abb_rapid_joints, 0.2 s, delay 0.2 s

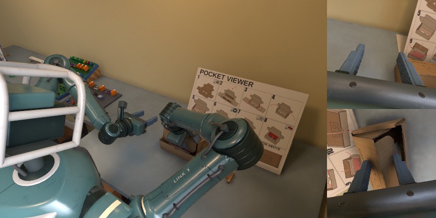R joints 125 29 -124 111 -93 60 -10, 496 -110 85, 44 0 -90, -90 -1 -44, 42. L joints 119 20 -125 131 -154 89 125, 488 73 131, 96 0 -29, -1 -100 -2, 60. Torso joints 253. Base. Camera -78 -476 744, 62 51 -60, 59 -80 -7
T_ROB_R: MoveAbsJ [125.4,28.7,-123.5,111.3,-92.5,60.2,-10.0], vmax, fine, tool0;
T_ROB_R: g_MoveTo 42.4;
T_ROB_L: MoveAbsJ [118.8,20.1,-125.0,131.5,-153.6,88.8,125.4], vmax, fine, tool0;
T_ROB_L: g_MoveTo 60.4;
Set_torso [252.9];
Set_base [0.0,0.0,0.0];

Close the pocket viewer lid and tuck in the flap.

T_ROB_R: MoveAbsJ [120.9,26.7,-118.9,96.9,-72.4,70.0,-28.6], vmax, fine, tool0;
T_ROB_R: g_MoveTo 41.9;
T_ROB_L: MoveAbsJ [118.8,20.1,-125.0,131.4,-153.6,88.8,125.4], vmax, fine, tool0;
